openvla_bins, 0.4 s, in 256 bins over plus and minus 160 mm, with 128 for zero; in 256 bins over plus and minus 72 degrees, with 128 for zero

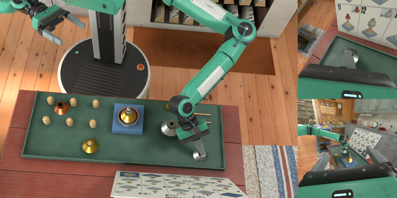R -267 -226 1149, 82 55 -15, -50 58 -64, 110. L 201 198 1261, 42 83 37, -91 40 13, 0. Base. Camera 1233, 7 -48 -88

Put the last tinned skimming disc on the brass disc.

128 128 128 128 128 128 255 128 127 127 128 128 128 1 128 128 128
